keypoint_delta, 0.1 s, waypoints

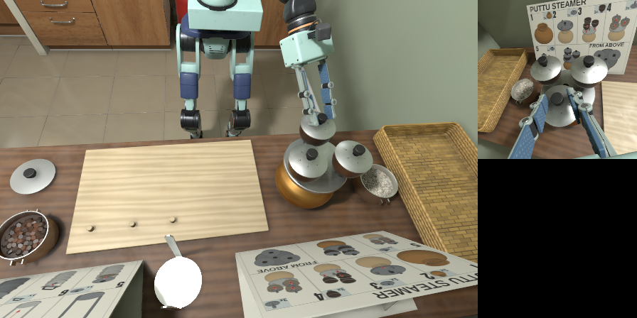R 234 440 410, 36 69 -63, -87 -1 -50, 41. Camera 684, 8 85 53, 100 -9 0

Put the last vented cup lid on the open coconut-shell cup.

R500500500504499502496500498
